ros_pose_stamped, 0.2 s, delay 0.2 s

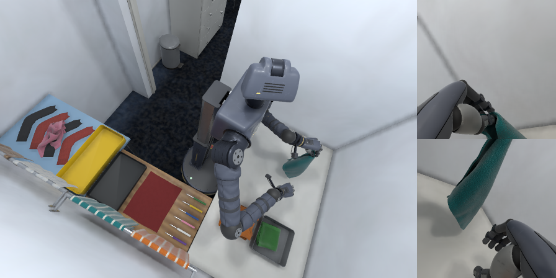R 482 -56 952, 17 20 -97, 64 72 26, 42, tips 15 18 124, 21 75 125, 4 75 125, -12 76 122, -28 78 109. L 493 136 1162, 60 11 -79, -71 -37 -60, 0, tips 15 -40 125, 22 -55 127, 2 -52 126, -13 -47 122, -28 -49 109. Base. Camera 48 -497 2085, -10 38 -92, 85 51 12
right_pose: {position: {x: 0.4823, y: -0.0564, z: 0.9524}, orientation: {x: 0.350, y: 0.927, z: 0.123, w: 0.047}}
right_gripper: {position: 0.0422}
right_thumb: {thumb_x: 0.0155, thumb_y: 0.0181, thumb_z: 0.1241}
right_index: {index_x: 0.0211, index_y: 0.0755, index_z: 0.1251}
right_middle: {middle_x: 0.0040, middle_y: 0.0751, middle_z: 0.1252}
right_ring: {ring_x: -0.0125, ring_y: 0.0762, ring_z: 0.1216}
right_little: {little_x: -0.0275, little_y: 0.0779, little_z: 0.1092}
left_pose: {position: {x: 0.4928, y: 0.1364, z: 1.1624}, orientation: {x: -0.792, y: 0.517, z: -0.235, w: 0.222}}
left_gripper: {position: 0.0000}
left_thumb: {thumb_x: 0.0145, thumb_y: -0.0402, thumb_z: 0.1250}
left_index: {index_x: 0.0218, index_y: -0.0551, index_z: 0.1269}
left_middle: {middle_x: 0.0017, middle_y: -0.0523, middle_z: 0.1261}
left_ring: {ring_x: -0.0126, ring_y: -0.0472, ring_z: 0.1218}
left_little: {little_x: -0.0281, little_y: -0.0490, little_z: 0.1092}
base: {forward: 0.0000, left: 0.0000, turn_left: 0.000}

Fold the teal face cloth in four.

right_pose: {position: {x: 0.4827, y: -0.0561, z: 0.9525}, orientation: {x: 0.350, y: 0.927, z: 0.123, w: 0.047}}
right_gripper: {position: 0.0420}
right_thumb: {thumb_x: 0.0156, thumb_y: 0.0177, thumb_z: 0.1242}
right_index: {index_x: 0.0211, index_y: 0.0759, index_z: 0.1253}
right_middle: {middle_x: 0.0040, middle_y: 0.0750, middle_z: 0.1251}
right_ring: {ring_x: -0.0126, ring_y: 0.0765, ring_z: 0.1216}
right_little: {little_x: -0.0279, little_y: 0.0772, little_z: 0.1095}
left_pose: {position: {x: 0.5013, y: 0.1368, z: 1.1652}, orientation: {x: -0.838, y: 0.432, z: -0.250, w: 0.223}}
left_thumb: {thumb_x: 0.0220, thumb_y: -0.0877, thumb_z: 0.0948}
left_index: {index_x: 0.0186, index_y: -0.0247, index_z: 0.1115}
left_middle: {middle_x: 0.0054, middle_y: -0.0380, middle_z: 0.1182}
left_ring: {ring_x: -0.0125, ring_y: -0.0466, ring_z: 0.1211}
left_little: {little_x: -0.0280, little_y: -0.0490, little_z: 0.1092}
